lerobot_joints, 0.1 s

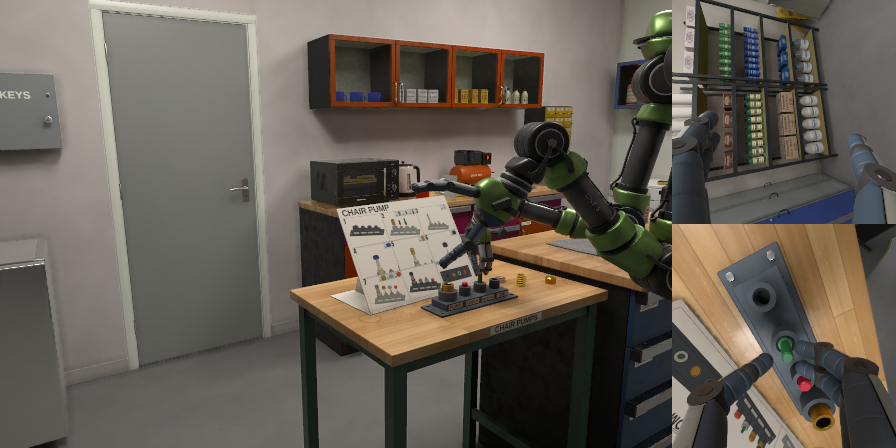R joints -2 4 102 -30 -86 -124, 516 -250 103, -4 6 -100, -55 84 7, 22, tips 0 -20 145, 12 19 146, -12 19 146. L joints 23 2 138 1 -110 0, 527 411 367, 87 36 -34, -31 -14 -94, 126, tips 0 75 145, 12 -74 147, -12 -74 147. Torso joints 814. Base. Camera 351 1280 537, 39 -90 -19, -92 -39 -2
{"right_j1.pos": -2.4, "right_j2.pos": 4.1, "right_j3.pos": 101.6, "right_j4.pos": -30.5, "right_j5.pos": -85.8, "right_j6.pos": -123.9, "right_grip.pos": 17, "right_thumb_x.pos": 0.0, "right_thumb_y.pos": -19.8, "right_thumb_z.pos": 145.2, "right_index_x.pos": 11.5, "right_index_y.pos": 19.2, "right_index_z.pos": 146.1, "right_middle_x.pos": -11.5, "right_middle_y.pos": 18.9, "right_middle_z.pos": 146.3, "left_j1.pos": 23.4, "left_j2.pos": 1.7, "left_j3.pos": 138.3, "left_j4.pos": 0.6, "left_j5.pos": -109.9, "left_j6.pos": -0.1, "left_grip.pos": 100, "left_thumb_x.pos": 0.0, "left_thumb_y.pos": 75.2, "left_thumb_z.pos": 145.4, "left_index_x.pos": 11.5, "left_index_y.pos": -74.1, "left_index_z.pos": 146.5, "left_middle_x.pos": -11.5, "left_middle_y.pos": -74.1, "left_middle_z.pos": 146.5, "t1.pos": 814.4, "forward.pos": 0.0, "left.pos": 0.0, "turn_left.pos": 0.0}

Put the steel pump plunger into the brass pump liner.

{"right_j1.pos": 1.8, "right_j2.pos": 6.3, "right_j3.pos": 105.7, "right_j4.pos": -29.2, "right_j5.pos": -88.9, "right_j6.pos": -130.8, "right_grip.pos": 24, "right_thumb_x.pos": 0.0, "right_thumb_y.pos": -24.8, "right_thumb_z.pos": 145.2, "right_index_x.pos": 11.5, "right_index_y.pos": 24.2, "right_index_z.pos": 146.1, "right_middle_x.pos": -11.5, "right_middle_y.pos": 23.9, "right_middle_z.pos": 146.3, "left_j1.pos": 23.4, "left_j2.pos": 1.7, "left_j3.pos": 138.3, "left_j4.pos": 0.5, "left_j5.pos": -109.9, "left_j6.pos": -0.1, "left_grip.pos": 100, "left_thumb_x.pos": 0.0, "left_thumb_y.pos": 75.2, "left_thumb_z.pos": 145.4, "left_index_x.pos": 11.5, "left_index_y.pos": -74.1, "left_index_z.pos": 146.5, "left_middle_x.pos": -11.5, "left_middle_y.pos": -74.1, "left_middle_z.pos": 146.5, "t1.pos": 814.4, "forward.pos": 0.0, "left.pos": 0.0, "turn_left.pos": 0.0}
